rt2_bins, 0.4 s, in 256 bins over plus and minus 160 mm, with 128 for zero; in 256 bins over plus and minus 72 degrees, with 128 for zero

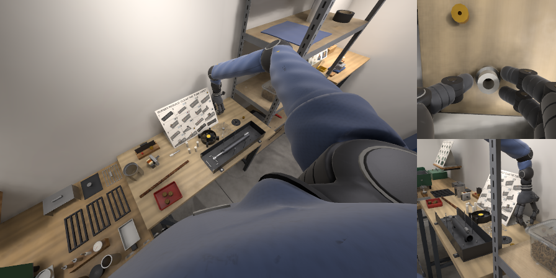R 915 -471 874, 2 -10 -99, -97 -23 1, 36, tips 0 -30 177, 15 28 178, -15 29 178. Base. Head -24 55. Camera 126 -37 1727, 52 -23 -82, -41 -91 0

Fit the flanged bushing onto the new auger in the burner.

0 128 128 128 128 128 128 202 128 132 128 128 125 128 128 126 128 128 128 128 128 128
